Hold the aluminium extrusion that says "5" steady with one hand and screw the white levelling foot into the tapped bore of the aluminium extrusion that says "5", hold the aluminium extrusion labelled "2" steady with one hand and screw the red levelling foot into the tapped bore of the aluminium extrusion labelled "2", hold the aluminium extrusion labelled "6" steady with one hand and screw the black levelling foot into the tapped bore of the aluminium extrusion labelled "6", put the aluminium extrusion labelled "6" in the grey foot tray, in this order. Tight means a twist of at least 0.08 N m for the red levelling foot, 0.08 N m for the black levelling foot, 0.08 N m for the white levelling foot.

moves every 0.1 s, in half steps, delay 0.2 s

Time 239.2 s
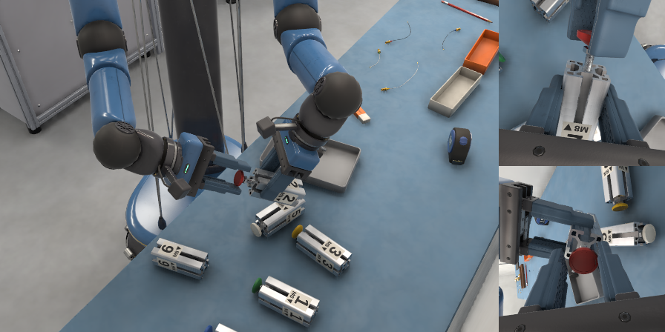C547 R497680411585550514462579452035e426654479 L507688412451587492484500599040e525654495

R499500502411448485500
R499500502401442482500
R500500500398440483500
R499500502400442484500
R499498502400442484500
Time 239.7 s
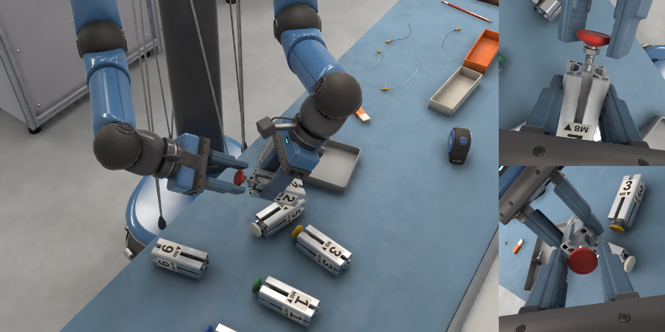C547 R497680411585550514494537407035e426654479 L507687412451587492484500599040e525654495

R500500500400442484500
R500500500401440482500
R499500502401440482500
R499498502400442484500
R500498500400442484500
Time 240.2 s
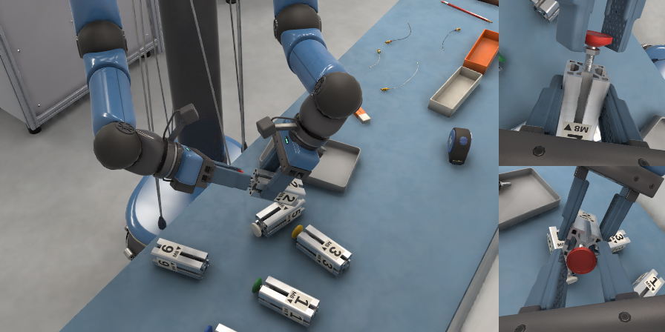C547 R497680411585550514544446429035e426654479 L507687412451587492484500599040e525654495

R500498500401442482500
R499500502401442482500
R499500502400442484500
R500500500400442484500
R500500500398440483500
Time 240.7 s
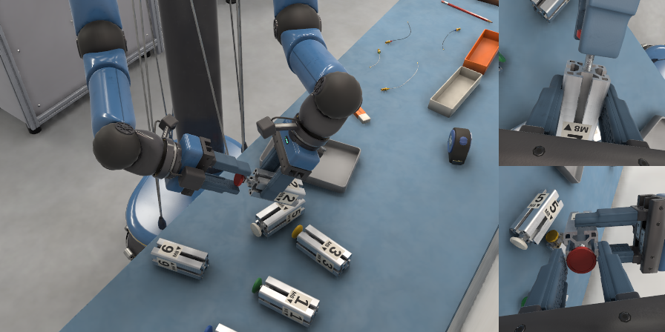C547 R497680411585550514544416530035e426654479 L507687412451587492484500599040e525654495

R499498502398440483500
R499498502400442484500
R500500500400442484500
R500500500400442484500
R499498502401442482500
